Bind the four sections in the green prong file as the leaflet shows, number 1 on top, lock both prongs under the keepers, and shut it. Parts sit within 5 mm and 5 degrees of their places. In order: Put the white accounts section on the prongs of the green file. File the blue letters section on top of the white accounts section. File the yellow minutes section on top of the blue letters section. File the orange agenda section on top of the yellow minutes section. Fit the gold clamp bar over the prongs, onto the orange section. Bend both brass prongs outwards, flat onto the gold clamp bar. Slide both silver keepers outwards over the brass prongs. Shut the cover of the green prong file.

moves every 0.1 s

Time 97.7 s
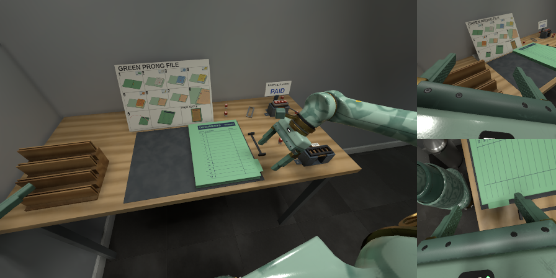C546 R547609336448585492483500599101e623551287 L387578300533506594588534467110e387588179 E478546

hold
hold
hold
hold
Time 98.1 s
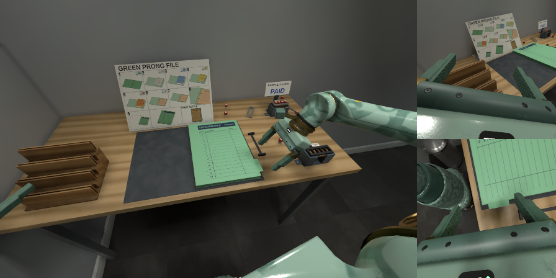C546 R547609336448585492483500599101e623551287 L387578300533506594588534467110e387588179 E478546

hold
hold
hold
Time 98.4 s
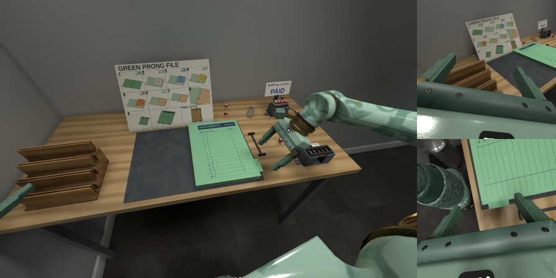C546 R547609336448585492483500599101e623551287 L387578300533506594588534467110e387588179 E478546

hold
hold
hold
hold
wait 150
done
